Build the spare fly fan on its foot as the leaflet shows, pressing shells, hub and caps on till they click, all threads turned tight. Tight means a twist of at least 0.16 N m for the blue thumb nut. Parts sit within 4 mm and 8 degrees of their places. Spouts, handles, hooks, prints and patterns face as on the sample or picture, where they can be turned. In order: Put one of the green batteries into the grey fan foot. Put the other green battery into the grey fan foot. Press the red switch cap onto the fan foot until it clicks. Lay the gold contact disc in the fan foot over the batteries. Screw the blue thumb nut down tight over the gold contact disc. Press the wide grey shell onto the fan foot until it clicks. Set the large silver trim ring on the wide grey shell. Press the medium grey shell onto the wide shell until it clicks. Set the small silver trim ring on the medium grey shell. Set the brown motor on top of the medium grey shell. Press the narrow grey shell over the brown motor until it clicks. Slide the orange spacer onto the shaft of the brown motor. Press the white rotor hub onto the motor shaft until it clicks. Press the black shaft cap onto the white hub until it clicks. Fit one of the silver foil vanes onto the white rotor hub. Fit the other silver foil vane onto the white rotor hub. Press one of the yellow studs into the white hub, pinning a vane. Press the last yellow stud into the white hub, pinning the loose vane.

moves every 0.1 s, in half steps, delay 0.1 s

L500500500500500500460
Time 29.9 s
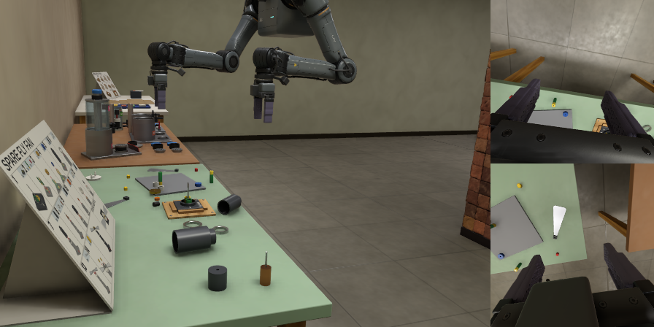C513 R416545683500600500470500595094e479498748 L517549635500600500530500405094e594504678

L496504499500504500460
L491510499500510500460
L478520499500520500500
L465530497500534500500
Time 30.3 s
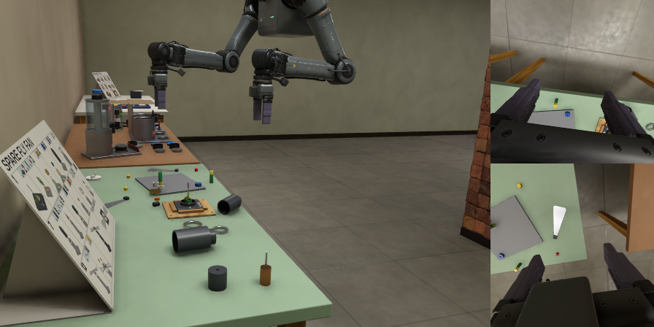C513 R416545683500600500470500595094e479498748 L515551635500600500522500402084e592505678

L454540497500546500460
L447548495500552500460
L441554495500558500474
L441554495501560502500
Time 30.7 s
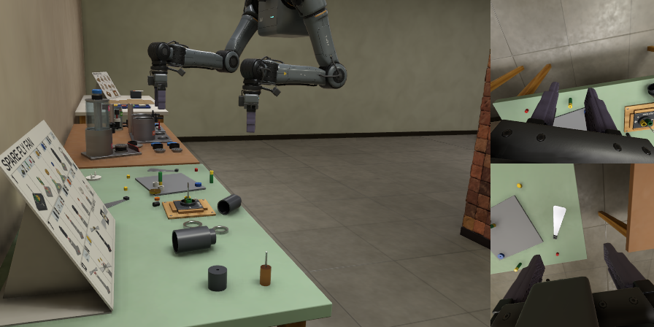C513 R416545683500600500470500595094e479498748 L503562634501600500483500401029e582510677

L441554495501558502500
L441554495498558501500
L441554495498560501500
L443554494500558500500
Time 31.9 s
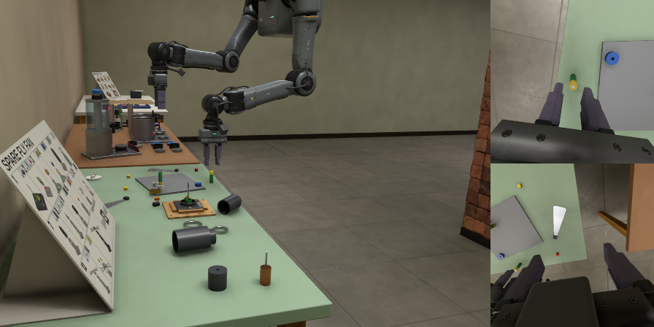C513 R416545683500600500470500595094e479498748 L472591631500600500405500470029e553516666

L500500500500500500500
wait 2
L500504500
L500510500
L500520500
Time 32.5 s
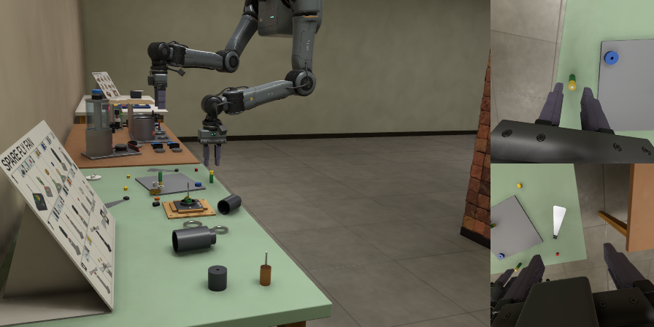C513 R416545683500600500470500595094e479498748 L472591631500600500405500470029e553516666

L500532500
L500536500
L500532500
L500522500
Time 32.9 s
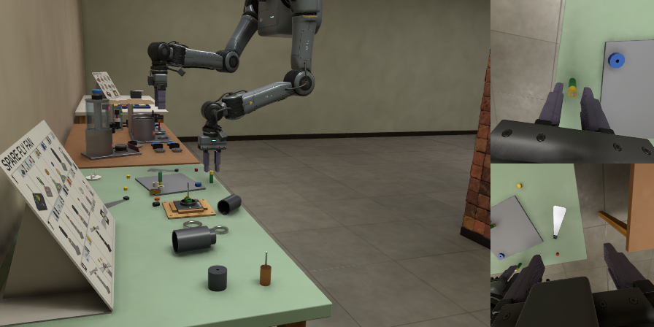C513 R416545683500600500470500595094e479498748 L472598631500600500405500470029e551515665

L499512498
L499506498
hold
hold
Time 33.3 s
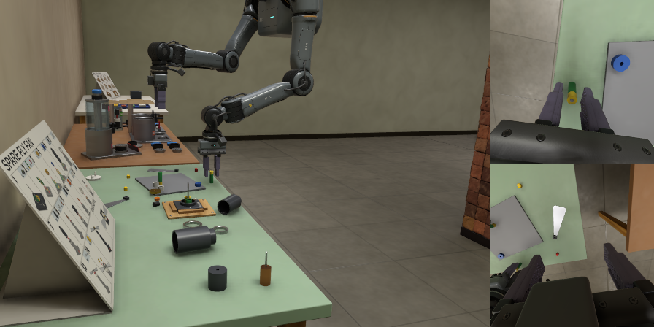C513 R416545683500600500470500595094e479498748 L472601631500600500405500470029e551515664

L500500500500500500471
hold
hold
hold
hold
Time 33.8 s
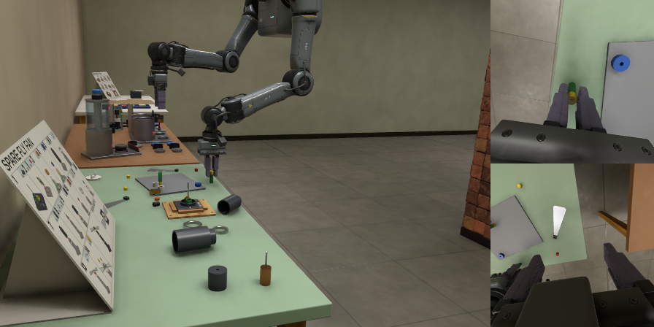C513 R416545683500600500470500595094e479498748 L472601631500600500405500470012e551515664

hold
hold
L501496502
L501490502
L501482502500502500500
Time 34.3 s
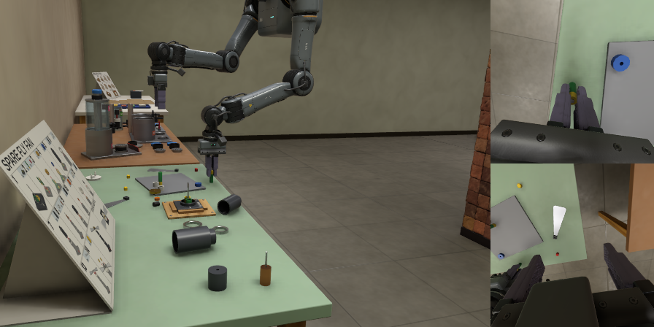C513 R416545683500600500470500595094e479498748 L472600631500600500405500470012e551515664

L504470505500504500500
L511458513500510500500
L519452523500516500500
L525448534500522500500
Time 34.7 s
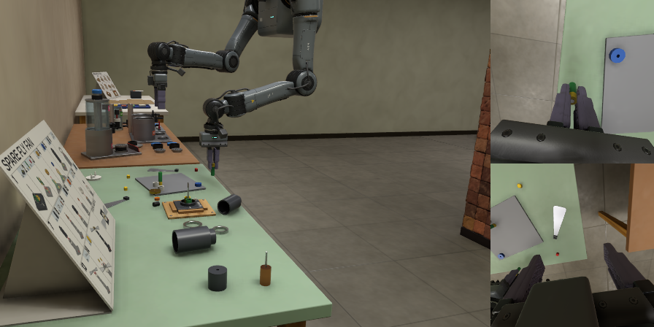C513 R416545683500600500470500595094e479498748 L474591634500600500403500477012e556515667

L532446544500530500500
L532450544500530500500
L528458539502526499500
L521468529502520499500
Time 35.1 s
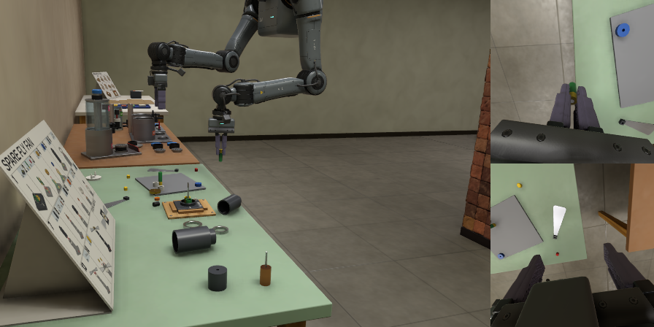C513 R416545683500600500470500595094e479498748 L481580643500600500400500498012e566514672

L513480519500514500500
L508490510
L503496503
hold
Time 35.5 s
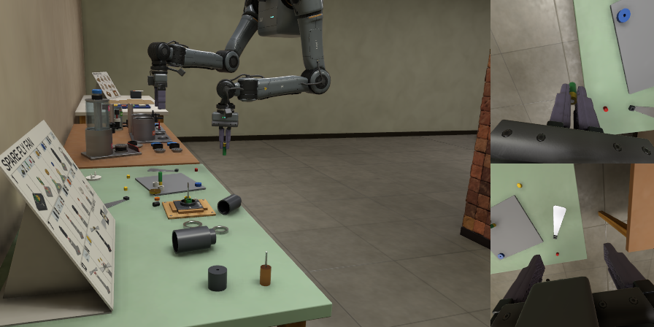C513 R416545683500600500470500595094e479498748 L483577646500600500400500504012e568514674

hold
B501500500
B506503503
B514507509
B524512515
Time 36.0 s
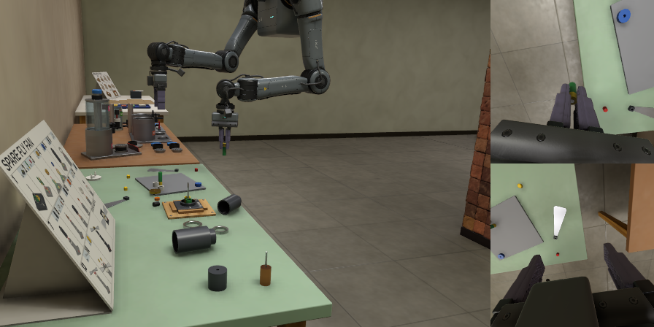C513 R415546680500600500469500595094e477498745 L482577644500600500400500503012e567514672

B533517520
B540521525
B547524529
B552527532
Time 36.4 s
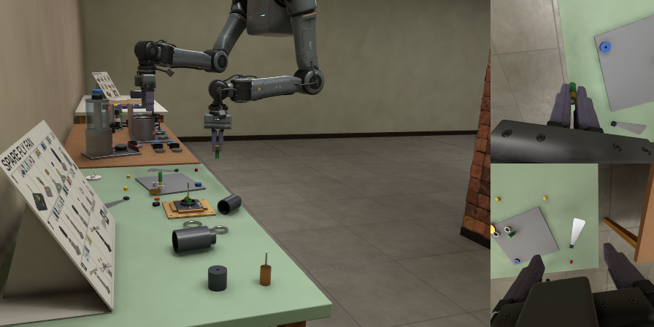C513 R405545657500600500462500592094e462498726 L475577625500600500400500495012e558514660

B556529534
B558531536
B558531536
B557530535
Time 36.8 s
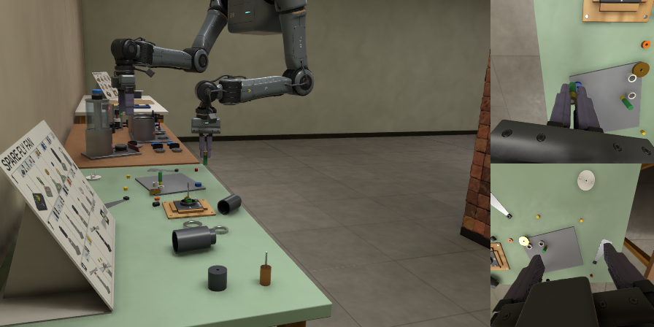C513 R394545621500600500452500588094e443498697 L467577597499600500401499485012e545514641

B554529534
B551527532
B545523528
B539520524
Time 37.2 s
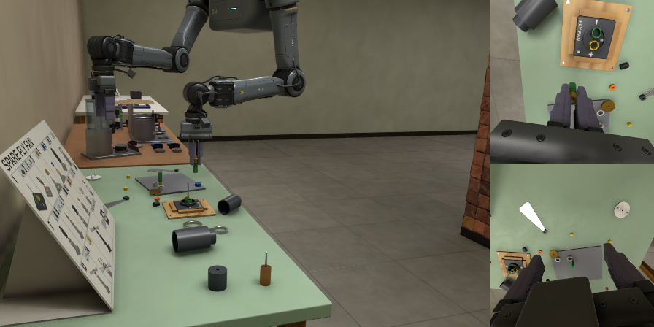C513 R387545588500600500444500583094e429498669 L462577571500600500403499475012e536514624

B531516519
B522511514
B513506508
hold
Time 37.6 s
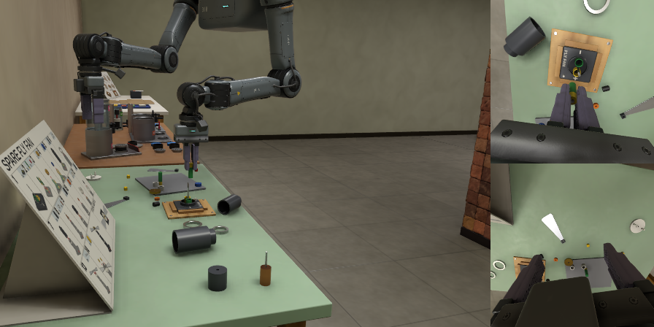C513 R386545573500600500440500580094e424498655 L461577560500600500404500471012e532514615

hold
hold
hold
hold
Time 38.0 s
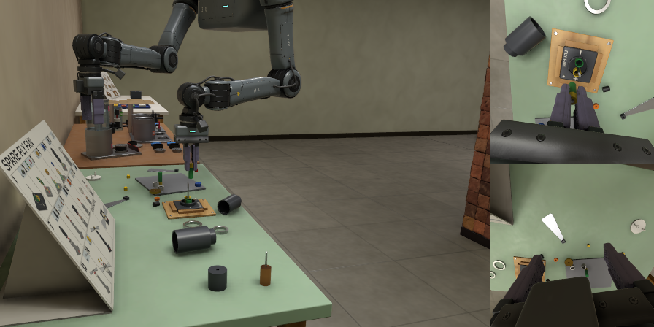C513 R386545574500600500440500580094e424498655 L461577561500600500404500471012e533514615

hold
hold
B501500501
B506498503
B511497505
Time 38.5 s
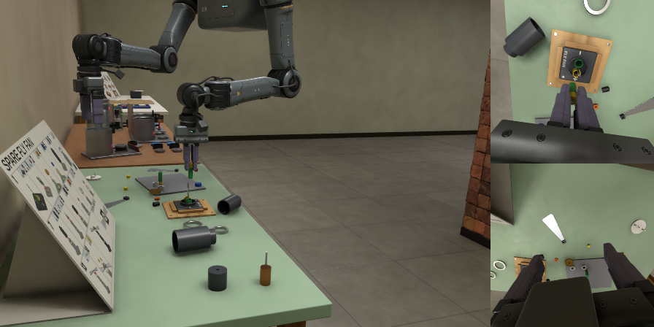C513 R386546573500600500440500580094e423498655 L461577560500600500404500470012e532514615

B510497505
hold
hold
hold
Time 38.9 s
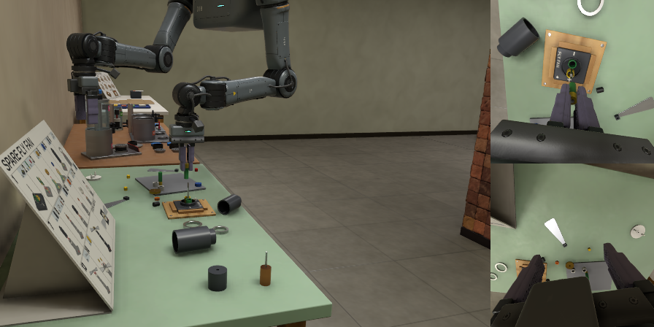C513 R383545571500600500439500579094e420498653 L459577559500600500405500470012e530514614

hold
hold
hold
L500502500
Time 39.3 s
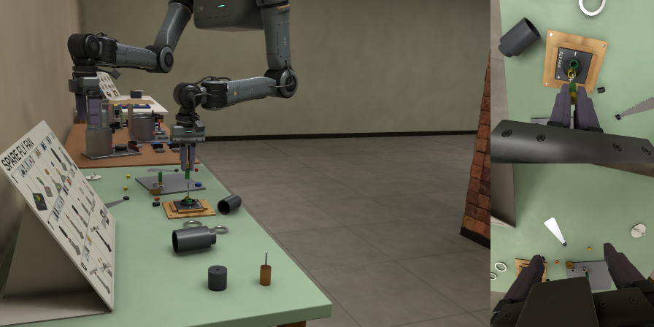C513 R383545571500600500439500579094e420498653 L459577559500600500405500470012e530514614

L500512500
L500526500
L500544500
L500554500502500499500
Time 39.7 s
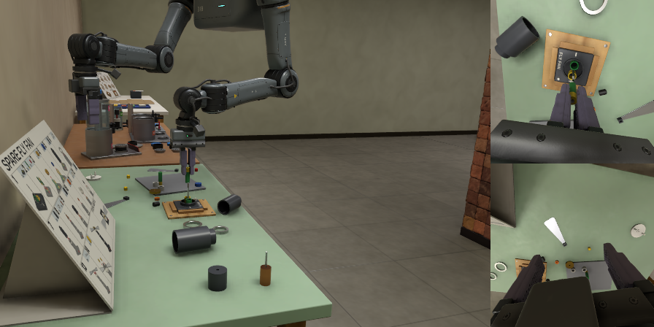C513 R383545571500600500439500579094e420498653 L459583559500600500405500470012e530514612

L500548500
L500536500
L503526501
L501520502
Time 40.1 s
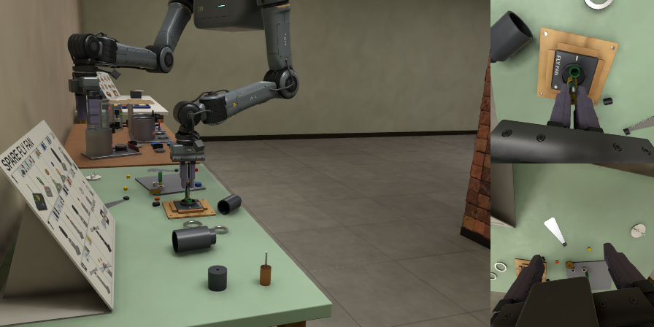C513 R383545571500600500439500579094e420498653 L459592559500600501405500469012e530514609

L498520501
L500520500
L501514497
L502508499
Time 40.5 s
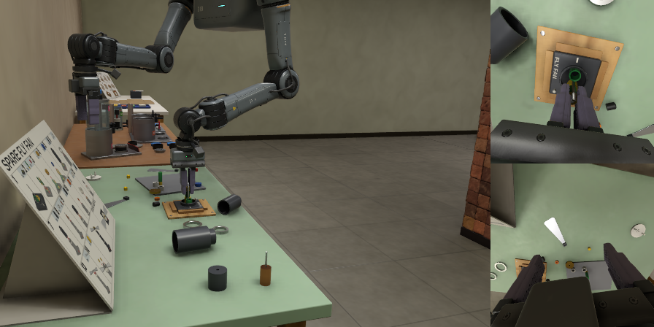C513 R383545571500600500439500579094e420498653 L459596559500600501405500470012e530514608

L500504500
hold
hold
L500500500500500500517
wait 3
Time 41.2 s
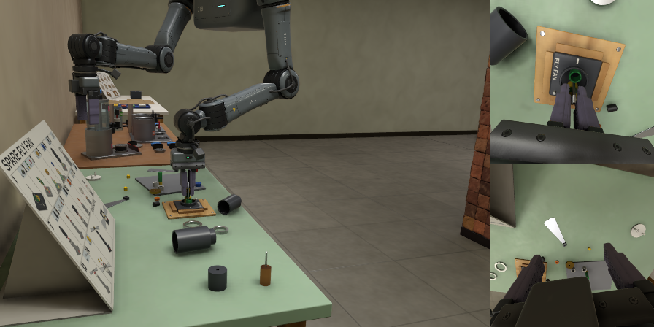C513 R383545571500600500439500579094e420498653 L459596559500600501405500470014e530514607

hold
hold
L500498500
L500492500
L500480500
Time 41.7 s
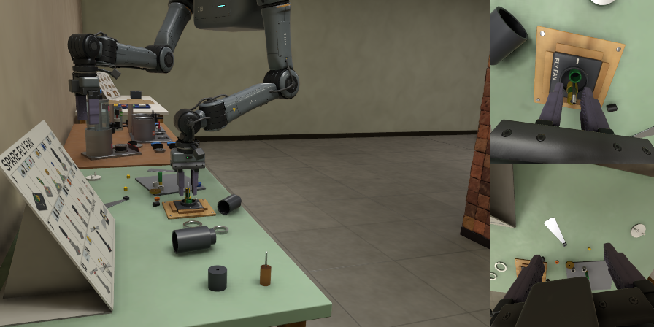C513 R383545571500600500439500579094e420498653 L459596559500600501405500470029e530514608

L500468500
L498460501
L498452505
L493456515
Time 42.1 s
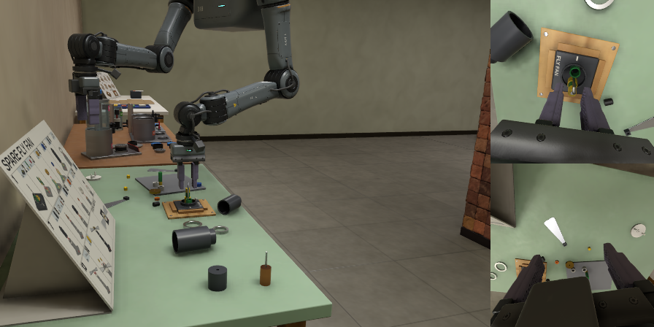C513 R383545571500600500439500579094e420498653 L459588559500600501405500470029e530514611

L485468531
L471482550
L460496567
L454506580
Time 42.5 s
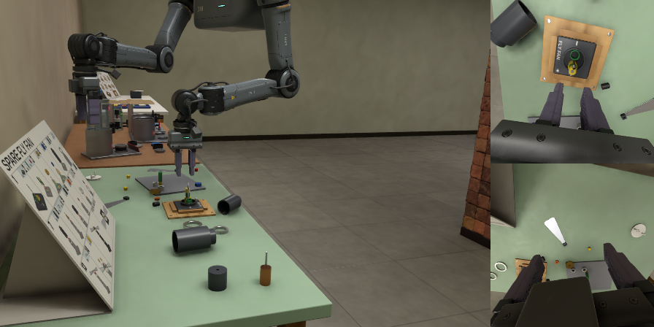C513 R383545571500600500439500579094e420498653 L456582566500600501405500469029e531514612

L450512587
L449514590
L449516592
L447514591
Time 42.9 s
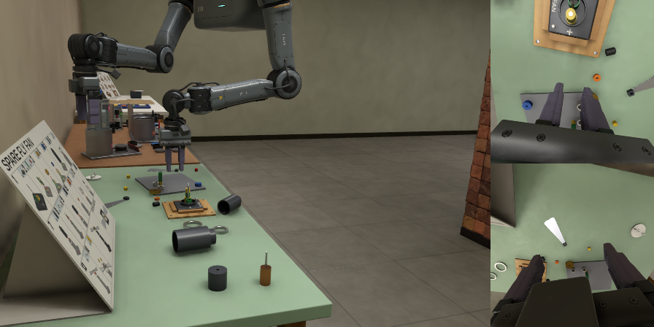C513 R383545571500600500439500579094e420498653 L444585587500600500405500470029e530514605

L449514590
L451512585
L458510574
L467508556
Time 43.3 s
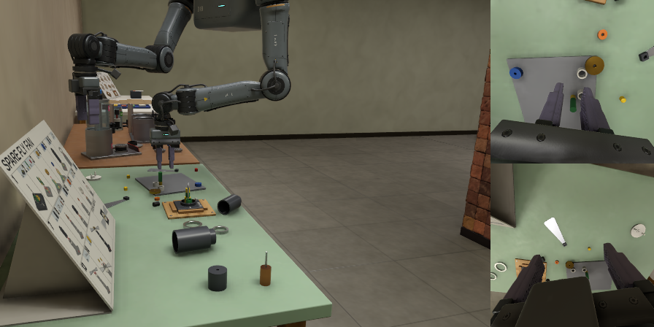C513 R383545571500600500439500579094e420498653 L433588606500600500405500470029e520515602

L479504537
L490502520
L496502508500500500500
hold
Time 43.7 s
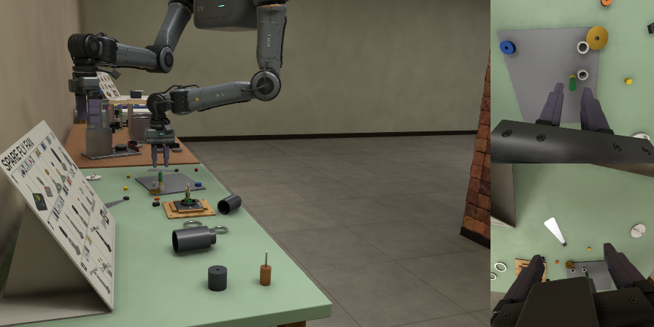C513 R383545571500600500439500579094e420498653 L429589613500600500405500470029e517516603

hold
hold
L500506500
L500514500
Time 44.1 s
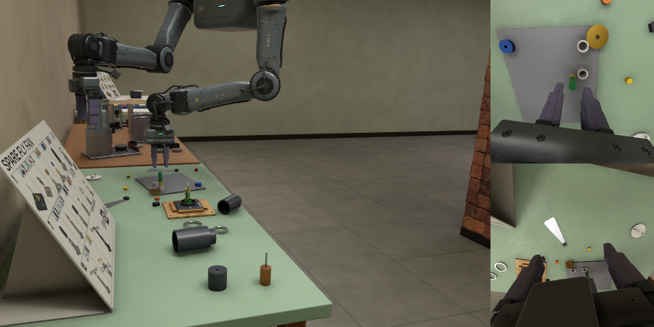C513 R383545571500600500439500579094e420498653 L429589613500600500405500470029e517516603

L500526500
L500534500e493500505
L500534500e493500505
L500528500e494500502
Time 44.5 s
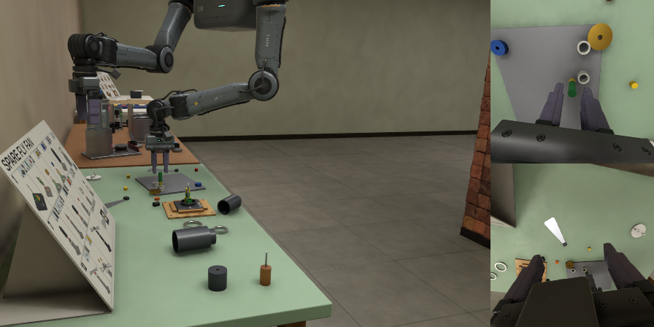C513 R383545571500600500439500579094e420498653 L429596613500600501405501470029e515516603

L499518498e496500501
L500510500e498500501
L500504500
hold
